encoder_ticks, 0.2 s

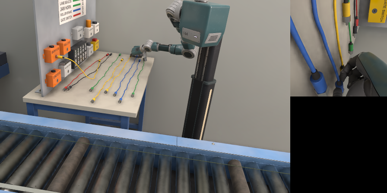R joints -41 4 67 99 1 -36 -18, -42 -674 861, -52 -55 -65, 73 -68 -1, 3, tips 17 34 106, 18 60 107, 6 44 65, -10 41 57, -21 41 53. Torso joints 803. Base. Camera 1139 989 1486, -56 -71 -43, -81 58 9
1587,2098,2810,3179,2061,1640,1844,3,17,34,106,18,60,107,6,44,65,-10,41,57,-21,41,53,803,0,0,2048

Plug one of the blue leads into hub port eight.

1551,2104,2793,3261,2073,1587,1824,0,19,49,98,21,46,99,6,44,64,-10,41,57,-21,41,52,804,0,0,2048
